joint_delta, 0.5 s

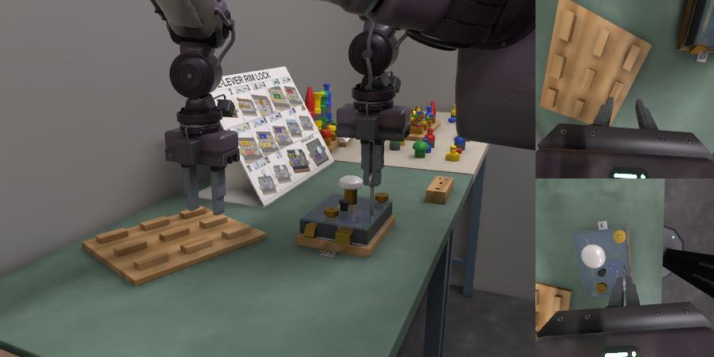R joints 115 -3 -107 114 -67 16 94, 304 53 968, 2 -6 -100, -92 -38 1, 4. L joints 113 59 -123 109 -73 7 70, 446 297 943, 0 -1 -100, -93 -37 1, 39. Torso joints 748. Base. Camera -214 708 1208, 74 -61 -28, -64 -77 -2

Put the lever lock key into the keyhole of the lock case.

R486492486495507483500496 L500501500500500500499500 B500500500
